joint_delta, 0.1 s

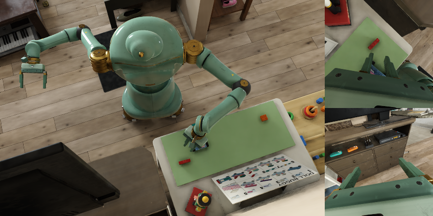R joints -47 17 93 107 -74 74 -86, 182 -641 155, 93 -12 -36, -9 -99 10, 110. L joints 110 47 -82 103 -117 90 -18, 608 165 139, 26 -30 -92, -75 -67 0, 32. Torso joints 142. Base. Camera 937 5 1635, -35 3 -94, 11 99 -1

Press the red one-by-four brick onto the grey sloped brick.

L488474497435541481374500
